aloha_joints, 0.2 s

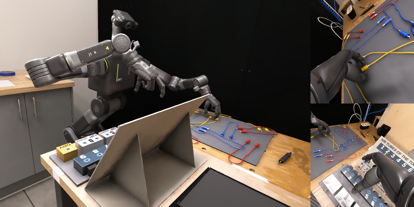R joints 100 76 -69 118 94 -74 39, 431 -274 1086, -4 25 -97, 98 18 0, 96, tips 15 -12 123, 23 106 124, 6 106 125, -10 40 66, -21 39 60. L joints 64 29 -50 83 40 -76 33, 630 168 883, 0 0 -100, -99 11 0, 28, tips 15 -25 124, 24 -68 126, 6 -69 125, -10 -40 66, -21 -39 60. Torso joints 255. Base. Camera 809 -953 1292, -43 85 -32, 88 47 8
[1.115, 0.505, -0.877, 1.446, 0.695, -1.334, 0.571, 0.29, 0.015, -0.025, 0.124, 0.024, -0.068, 0.126, 0.006, -0.069, 0.125, -0.010, -0.040, 0.066, -0.021, -0.039, 0.060, 1.744, 1.325, -1.202, 2.053, 1.641, -1.300, 0.680, 1.00, 0.015, -0.012, 0.123, 0.023, 0.106, 0.124, 0.006, 0.106, 0.125, -0.010, 0.040, 0.066, -0.021, 0.039, 0.060, 0.255, 0.000, 0.000, 0.000]

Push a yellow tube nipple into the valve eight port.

[1.114, 0.505, -0.877, 1.445, 0.694, -1.333, 0.571, 0.29, 0.015, -0.025, 0.125, 0.024, -0.068, 0.126, 0.006, -0.069, 0.125, -0.010, -0.040, 0.066, -0.021, -0.039, 0.060, 1.744, 1.325, -1.202, 2.053, 1.641, -1.300, 0.680, 1.00, 0.015, -0.012, 0.123, 0.023, 0.106, 0.124, 0.005, 0.106, 0.125, -0.010, 0.040, 0.066, -0.021, 0.039, 0.060, 0.255, 0.000, 0.000, 0.000]
